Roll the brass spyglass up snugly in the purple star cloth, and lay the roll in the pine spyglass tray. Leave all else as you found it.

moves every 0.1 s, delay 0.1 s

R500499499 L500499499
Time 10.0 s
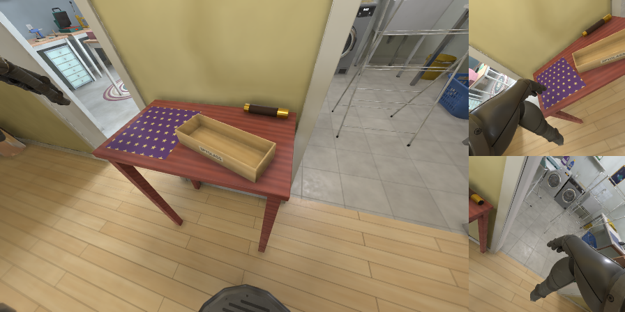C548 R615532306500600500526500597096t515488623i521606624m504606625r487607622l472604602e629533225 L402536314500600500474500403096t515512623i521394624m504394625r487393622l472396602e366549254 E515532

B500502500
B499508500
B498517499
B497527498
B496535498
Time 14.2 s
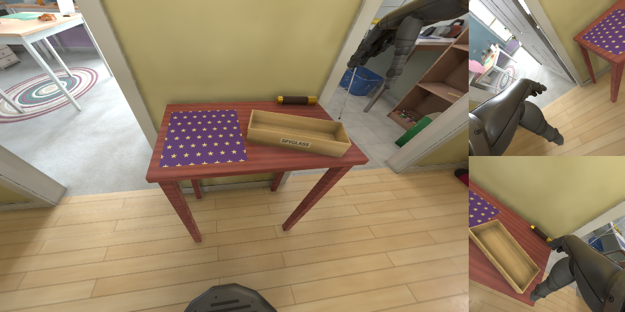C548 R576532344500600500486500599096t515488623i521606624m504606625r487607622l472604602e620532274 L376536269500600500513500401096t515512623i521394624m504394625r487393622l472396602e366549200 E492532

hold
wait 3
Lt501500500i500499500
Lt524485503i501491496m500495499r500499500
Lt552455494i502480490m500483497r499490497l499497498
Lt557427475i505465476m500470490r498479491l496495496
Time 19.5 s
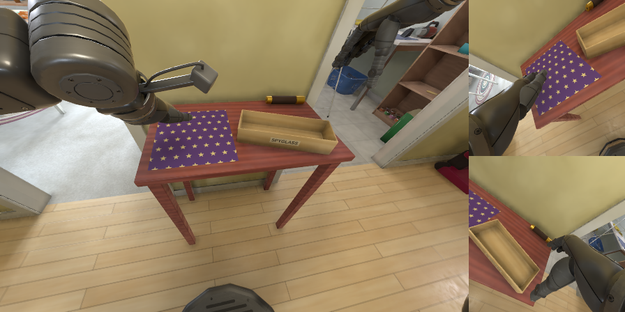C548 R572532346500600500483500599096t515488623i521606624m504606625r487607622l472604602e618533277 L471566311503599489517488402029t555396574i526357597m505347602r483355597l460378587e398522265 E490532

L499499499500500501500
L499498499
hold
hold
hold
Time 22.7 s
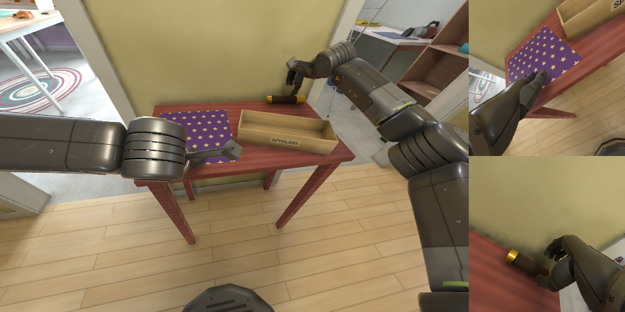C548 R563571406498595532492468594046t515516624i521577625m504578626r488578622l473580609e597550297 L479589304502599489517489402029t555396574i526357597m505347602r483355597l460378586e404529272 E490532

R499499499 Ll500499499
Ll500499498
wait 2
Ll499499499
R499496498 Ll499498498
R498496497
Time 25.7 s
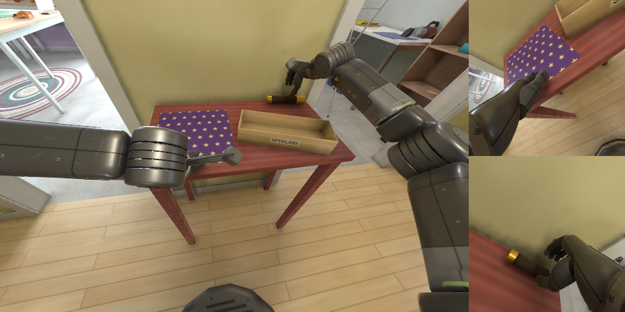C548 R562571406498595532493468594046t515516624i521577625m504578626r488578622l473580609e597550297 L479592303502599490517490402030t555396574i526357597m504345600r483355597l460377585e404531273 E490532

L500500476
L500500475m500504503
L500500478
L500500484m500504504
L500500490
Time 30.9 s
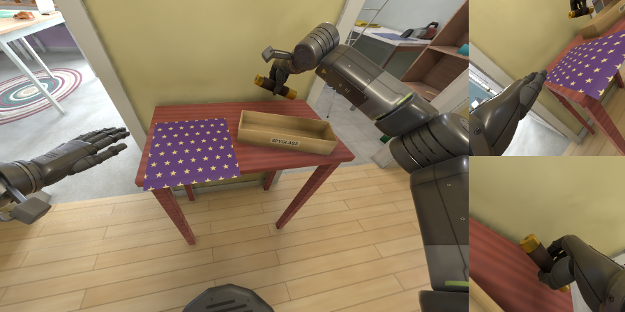C548 R539565390498597524488475596029t516526624i520569625m504571625r487570621l472569609e595545298 L426587312511592537474539412029t555396574i526357597m505347602r483355597l460377585e366549209 E490532

R459499462495498499500
R458499462495498499500
R459499463495498500500
R459499463495498500500
R459499463495497499500
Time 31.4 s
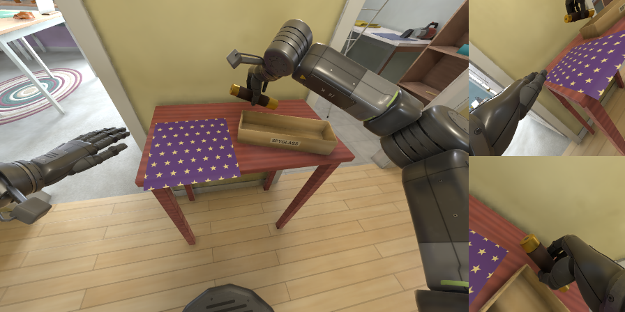C548 R518565371498598517484483597029t516526624i520569625m504571625r487570621l472569609e590543300 L426587312511592537474539411029t555396574i526357597m505347602r483355597l460377585e366549209 E490532

R458499462496497499500t498521494r501496499
R459499462496498499500
R459499462495498500500
R460499463495498500500
R459499462495497499500
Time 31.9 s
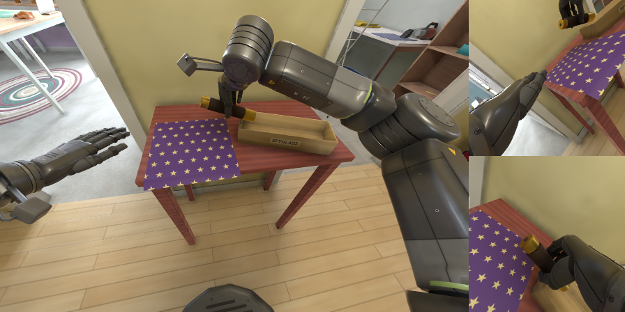C548 R497566352499600509480490598029t514525624i520569625m504571625r488570621l472569609e577540304 L426587312511592537474539411029t555396574i526357597m505347602r483355597l460377585e367549209 E490532

R459499462496497499500
R461502464496498499500
R464508467495498500500
R475521477
R488531488
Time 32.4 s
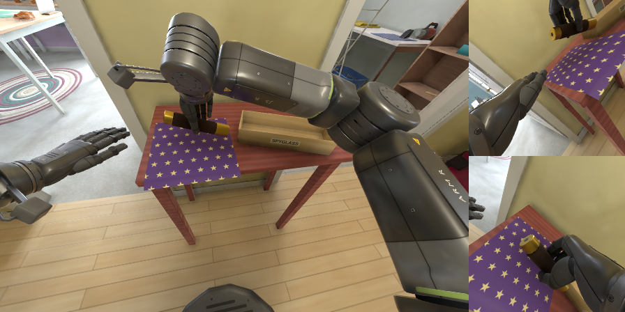C548 R477568334500600502476498597029t514525624i520569625m504571625r488570621l472569609e560538306 L426587312511592537474539411029t555396574i526357597m505347602r483355597l460377585e367549209 E490532

R498529496 L501499500
R501518498
R501508499
hold
hold
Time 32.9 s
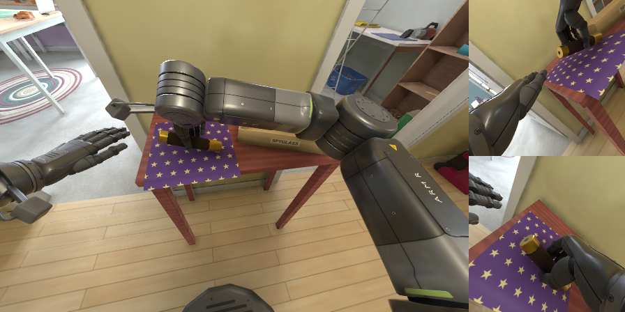C548 R473579331500600500476500597029t514525624i520569625m504571625r488570621l472569609e558544307 L426587312511592537474538411029t555396574i526357597m505347602r483355597l460377585e367549209 E490532

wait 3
R502498500 L502498499
R503498500 L503498499
R503498500
hold
hold
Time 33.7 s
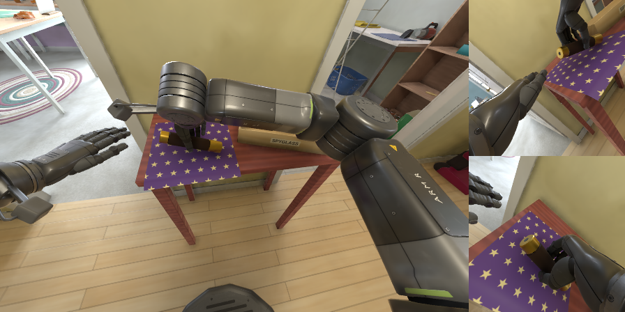C548 R474580331500600500476500597029t514525624i520569625m504571625r488570621l472569609e559544307 L426587312511592537474538411029t555396574i526357597m505347602r483355597l460377585e367549210 E490532

R503500497
R505502496i500488497r500497500
R502506496
R498510498
R495513498
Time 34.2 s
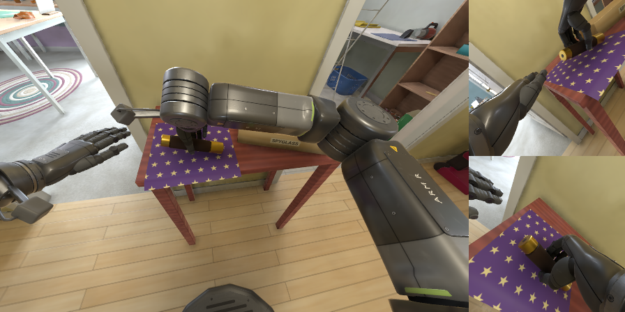C548 R474582330500600500476500597029t514525624i521569625m504571625r487571622l472569609e560545307 L426587312511592537474539411029t555396574i526357597m505347602r483355597l460377585e367549210 E490532

R495513498
R497510498t501523493i500486496m501492499r501495499l500499500
R498507499i500488497m501493499r500496499l501497500e496508501
Rt501510497l501495499e497506501
Ri500492498m500497499r500498500l501494499
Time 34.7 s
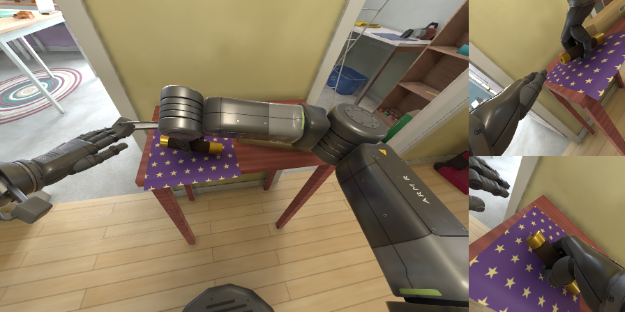C548 R472587330500600500476500597006t514539620i521559623m505562623r488566621l472569609e558548307 L426586312511592537474538411029t555396574i526357597m505347602r483355597l460377585e367549209 E490532

R501497499t501509498
Rt500511497m500498500r500498500
Ri500493498
R501499499t500506498i500496499l500498500
R501499498t500500499i500499500m500501500r500501500l499500500
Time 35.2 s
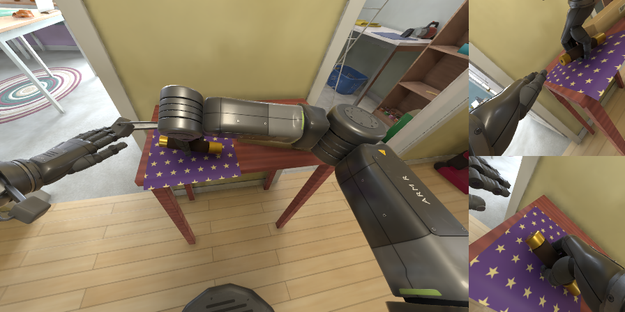C548 R472587329500600500476500597006t515538622i521559623m505559623r488564621l472567609e558548307 L426586311511592537474539411029t555396574i526357597m505347602r483355597l460377585e367549209 E490532

Rt500499500i500501500m500502500r500502500l500501500
R502498497t500499500i500502500m500503500r500503500l500502500
Rt500499500i500502500m500504500r500504500l500502500
Rt500498500i500502500m500504500r500504500l500503500
Rt500489501i500510501m500509501r500507500l500507500
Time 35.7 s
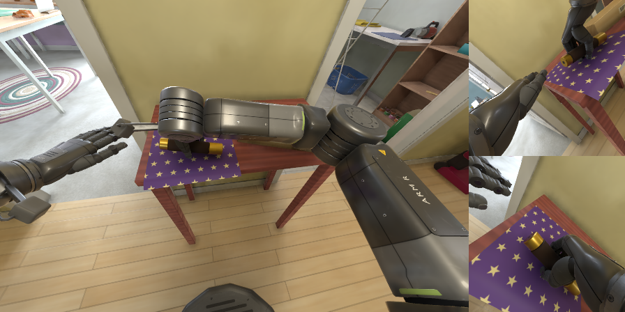C548 R472587329500600500476500597013t514534622i521562623m505563623r488567621l472570609e558548307 L426586311511592537474539411029t555396574i526357597m505347602r483355597l460377585e367549209 E490532

Rt501486502i500513502m500509502r500506501l500507500
Rt501485502i500513501m499508502
Rt501489501i500506501m499505501r500502500
Rt500496500i499500500m500502500r500501500
Rt500502500i500497500
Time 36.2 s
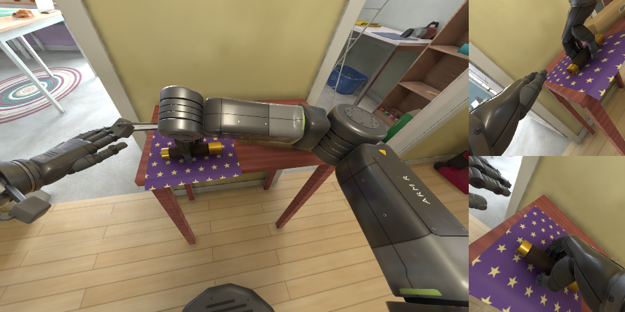C548 R472587329500600500476500597045t515516624i521577625m504575625r487574622l472577609e558548307 L426586311511592537474539411029t555396574i526357597m505347602r483355597l460377585e367549209 E490532

Rt500504500m500499500
hold
hold
hold
hold
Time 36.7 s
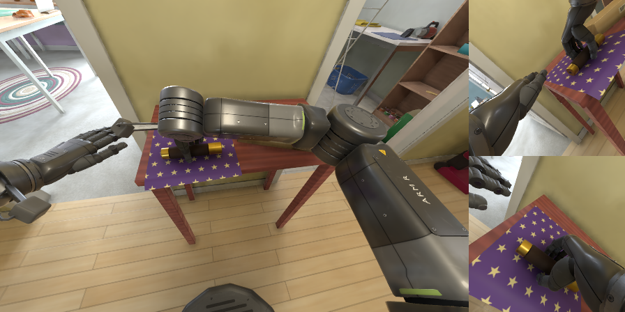C548 R472587329500600500476500597040t515519624i521575625m504574625r487575622l472577609e558548307 L426586311511592537474538411029t555396574i526357597m505347602r483355597l460377585e367549209 E490532

hold
hold
R501498499t500499500i500501500m500501500r500501500l500501500
R502493499502501500500t500493500i500506500m500507500r500507500l501505500
R503487498505502501500i500506500
R507481496509503502500l500504500
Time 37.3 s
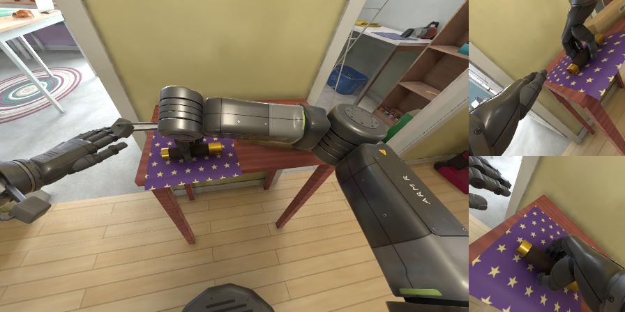C548 R472586329500600501476499597044t515517624i521576625m504576625r487577622l472579609e558548307 L426586311511592537474538411029t555396574i526357597m505347602r483355597l460377585e367549209 E490532

R513479493512503503500i500502500l500503500
R520483487515502503500
R525490483517501504500l500501500
R527496480518500504500e521493497
R527499479518500503500e518487497
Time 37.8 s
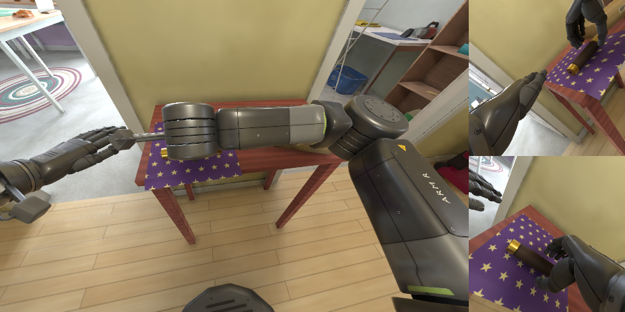C548 R479579325495597523480476595054t515512624i521581625m504581625r487582622l473584609e564544306 L426586312511592537474539411029t555396574i526357597m505347602r483355597l460377585e367549209 E490532

R526504476518500503500e511480496
R525511473517500503500e503479497
R522515473515500503500e491481497
R519521476514500503500e481486499
R512524484509500502500e477492500
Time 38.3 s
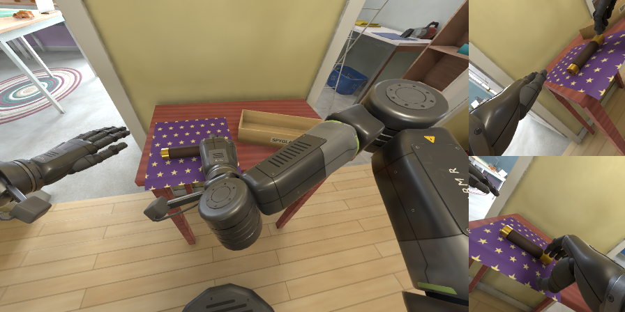C548 R491582314490585551483447583054t515512624i521581625m504581625r487582622l473584609e568535305 L426586312511592537474539411029t555396574i526357597m505347602r483355597l460377585e367549210 E490532

R506525493e480495500
R501519505e488492499
R499512512e492487497
R498505514e498486497
R499500512e501488497
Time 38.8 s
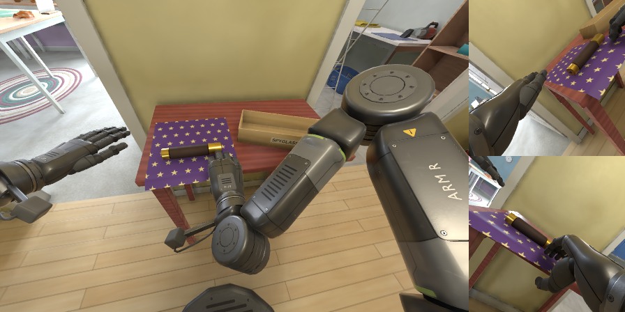C548 R494593313488580558484441579054t515512624i521581625m504581625r487582622l473584609e560531305 L426586312511592537474538411029t555396574i526357597m505347602r483355597l460377585e367549210 E490532

R500498507e501493498
Re500497499
hold
hold
R501500499
